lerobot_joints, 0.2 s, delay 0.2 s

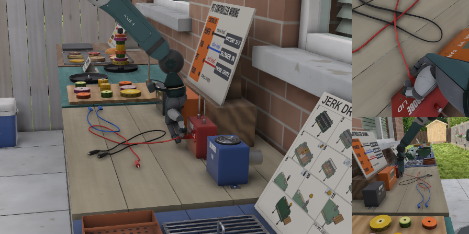R joints 39 80 56 35 -113, 540 -438 31, -7 -66 -75, 30 71 -64, 13, tips 17 27 107, 17 67 108, 7 44 73. Torso joints 788. Base. Camera -382 -1611 514, 59 77 -26, 80 -61 1
{"j1.pos": 39.1, "j2.pos": 79.9, "j3.pos": 56.5, "j4.pos": 34.6, "j5.pos": -113.1, "grip.pos": 14, "thumb_x.pos": 17.3, "thumb_y.pos": 27.5, "thumb_z.pos": 107.5, "index_x.pos": 17.1, "index_y.pos": 67.2, "index_z.pos": 108.1, "middle_x.pos": 6.6, "middle_y.pos": 43.7, "middle_z.pos": 73.3, "t1.pos": 787.7, "forward.pos": 0.0, "left.pos": 0.0, "turn_left.pos": 0.0}

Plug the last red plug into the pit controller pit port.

{"j1.pos": 39.0, "j2.pos": 71.6, "j3.pos": 70.8, "j4.pos": 25.8, "j5.pos": -107.0, "grip.pos": 13, "thumb_x.pos": 17.6, "thumb_y.pos": 27.1, "thumb_z.pos": 106.9, "index_x.pos": 17.5, "index_y.pos": 66.7, "index_z.pos": 108.0, "middle_x.pos": 6.6, "middle_y.pos": 43.9, "middle_z.pos": 73.5, "t1.pos": 787.7, "forward.pos": -0.3, "left.pos": 0.0, "turn_left.pos": 0.0}
